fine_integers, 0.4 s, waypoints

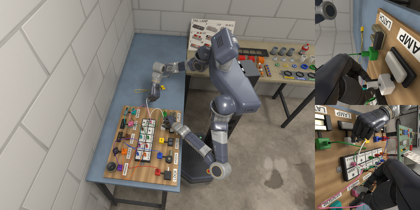R 447 -101 194, 56 -2 -83, -28 94 -21, 2, tips 16 35 124, 16 59 125, 6 45 63, -10 43 56, -22 42 51. L 360 37 66, 69 -24 -68, 25 96 -9, 2, tips 13 -35 124, 16 -59 125, 7 -45 63, -10 -42 56, -22 -41 51. Base. Camera 476 803 1289, -6 -61 -79, -100 9 0
44695,-10124,19411,-4469,25201,-1700,197,1555,3510,12417,1569,5887,12525,646,4528,6257,-1018,4257,5598,-2178,4176,5069,35998,3706,6621,2458,23227,-2304,167,1340,-3495,12365,1599,-5853,12524,668,-4471,6288,-1034,-4185,5594,-2185,-4149,5113,0,0,0

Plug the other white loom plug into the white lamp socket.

44700,-10165,19421,-4466,25201,-1691,0,1668,4722,12017,1773,4491,12007,641,4527,6245,-1032,4286,5590,-2125,4133,5108,36231,4707,5339,2466,23268,-2252,0,1838,-6211,11263,2072,-3155,11221,664,-4470,6276,-1057,-4208,5579,-2130,-4108,5157,12,12,-2
